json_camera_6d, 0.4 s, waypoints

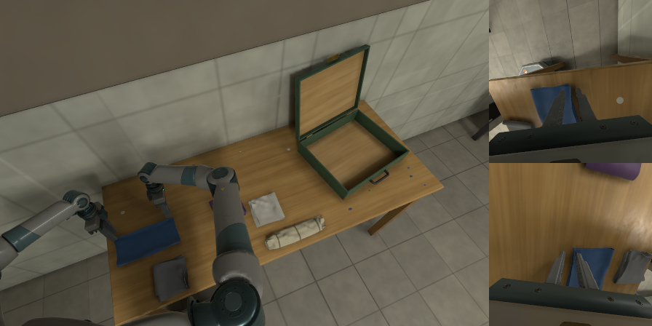R -361 232 1210, 8 74 67, 35 61 -72, 27. L -589 323 1163, 20 70 69, -33 -61 72, 28. Base. Camera 1168, -4 -54 -84
{"right": {"position": [-0.361, 0.232, 1.210], "rotation": [0.935, -0.286, 0.209, 0.346, 0.607, -0.716], "gripper": 0.027}, "left": {"position": [-0.589, 0.323, 1.163], "rotation": [-0.924, 0.368, -0.105, -0.326, -0.612, 0.721], "gripper": 0.028}, "base": [0.000, 0.000, 0.000]}

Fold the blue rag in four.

{"right": {"position": [-0.350, 0.200, 1.160], "rotation": [0.935, -0.280, 0.218, 0.355, 0.737, -0.575], "gripper": 0.033}, "left": {"position": [-0.602, 0.299, 1.109], "rotation": [-0.926, 0.362, -0.106, -0.354, -0.738, 0.575], "gripper": 0.033}, "base": [0.000, 0.000, 0.000]}
